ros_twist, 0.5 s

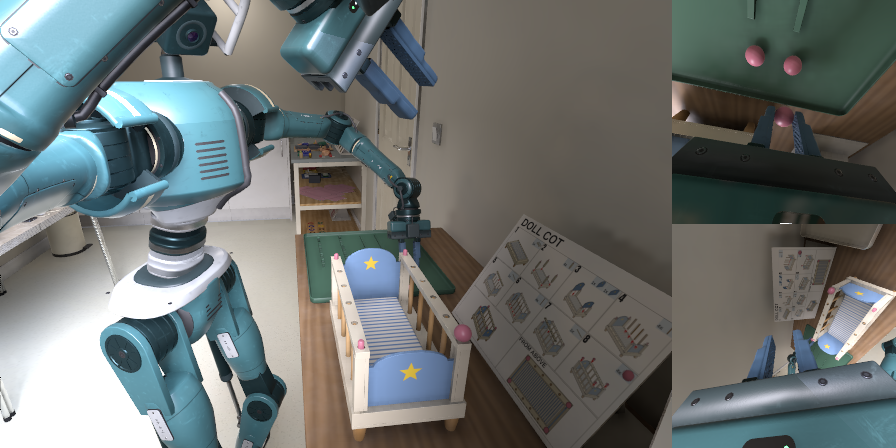R 480 -264 1343, 53 59 -61, -43 -43 -79, 26. L 467 315 876, 11 -28 -95, 93 36 0, 26. Base. Camera 504 -654 1352, -23 91 -35, 97 25 0

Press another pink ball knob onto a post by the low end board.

right_twist: {linear: {x: 0.000, y: 0.000, z: 0.000}, angular: {x: 0.00, y: 0.00, z: 0.00}}
right_gripper: {position: 0.026}
left_twist: {linear: {x: -0.008, y: -0.089, z: 0.194}, angular: {x: 0.00, y: 0.00, z: 0.00}}
left_gripper: {position: 0.000}
cmd_vel: {linear: {x: 0.000, y: 0.000}, angular: {z: 0.000}}
